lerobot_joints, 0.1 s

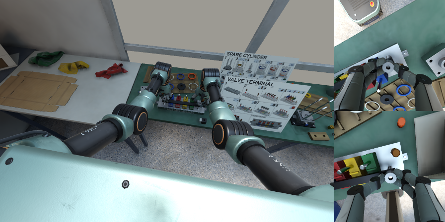R joints 42 -13 43 -10 -86 110, 611 -111 89, 0 0 -100, -18 -98 0, 15, tips 0 -16 145, 12 17 146, -12 15 146. L joints 42 -13 43 -9 -85 -110, 614 113 90, 0 0 -100, 49 87 0, 15, tips 0 16 145, 12 -16 146, -12 -16 146. Torso joints 893. Base. Camera 122 11 788, 50 8 -86, 17 -99 0
{"right_j1.pos": 41.7, "right_j2.pos": -12.9, "right_j3.pos": 43.3, "right_j4.pos": -9.5, "right_j5.pos": -85.8, "right_j6.pos": 109.8, "right_grip.pos": 12, "right_thumb_x.pos": 0.0, "right_thumb_y.pos": -15.8, "right_thumb_z.pos": 144.8, "right_index_x.pos": 11.5, "right_index_y.pos": 17.0, "right_index_z.pos": 146.3, "right_middle_x.pos": -11.5, "right_middle_y.pos": 14.9, "right_middle_z.pos": 146.2, "left_j1.pos": 42.0, "left_j2.pos": -12.5, "left_j3.pos": 42.9, "left_j4.pos": -9.2, "left_j5.pos": -85.5, "left_j6.pos": -109.9, "left_grip.pos": 12, "left_thumb_x.pos": 0.0, "left_thumb_y.pos": 16.3, "left_thumb_z.pos": 144.7, "left_index_x.pos": 11.5, "left_index_y.pos": -16.0, "left_index_z.pos": 146.4, "left_middle_x.pos": -11.5, "left_middle_y.pos": -15.6, "left_middle_z.pos": 146.1, "t1.pos": 892.7, "forward.pos": 0.0, "left.pos": 0.0, "turn_left.pos": 0.0}

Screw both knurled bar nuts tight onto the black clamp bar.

{"right_j1.pos": 41.8, "right_j2.pos": -12.8, "right_j3.pos": 43.2, "right_j4.pos": -9.6, "right_j5.pos": -85.4, "right_j6.pos": 138.1, "right_grip.pos": 0, "right_thumb_x.pos": 0.0, "right_thumb_y.pos": 0.2, "right_thumb_z.pos": 137.3, "right_index_x.pos": 11.5, "right_index_y.pos": 3.0, "right_index_z.pos": 140.8, "right_middle_x.pos": -11.5, "right_middle_y.pos": 2.4, "right_middle_z.pos": 141.2, "left_j1.pos": 42.2, "left_j2.pos": -12.6, "left_j3.pos": 42.7, "left_j4.pos": -9.3, "left_j5.pos": -85.6, "left_j6.pos": -137.9, "left_grip.pos": 0, "left_thumb_x.pos": 0.0, "left_thumb_y.pos": 0.8, "left_thumb_z.pos": 137.7, "left_index_x.pos": 11.5, "left_index_y.pos": -2.0, "left_index_z.pos": 140.8, "left_middle_x.pos": -11.5, "left_middle_y.pos": -2.6, "left_middle_z.pos": 141.1, "t1.pos": 892.8, "forward.pos": 0.1, "left.pos": 0.1, "turn_left.pos": 0.0}
